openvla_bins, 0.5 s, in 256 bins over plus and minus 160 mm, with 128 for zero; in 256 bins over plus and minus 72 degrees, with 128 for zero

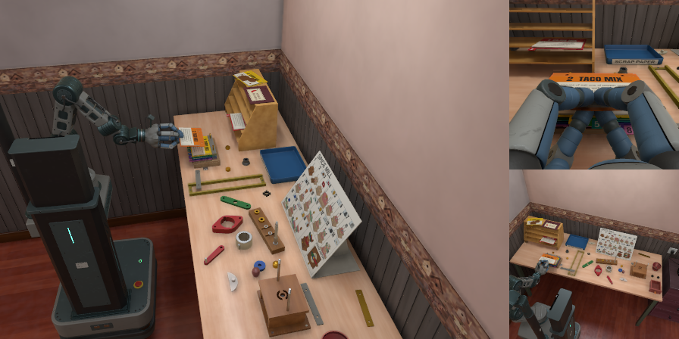R -350 -154 1927, 96 0 28, 4 99 -15, 6, tips 0 -13 156, 12 0 156, 0 13 156, -12 0 157. Base. Camera 1184, 1 -79 -61

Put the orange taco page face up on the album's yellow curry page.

128 133 132 128 128 128 0 128 128 128 128 128 128 128 128 128 128 127 128 128 128 128
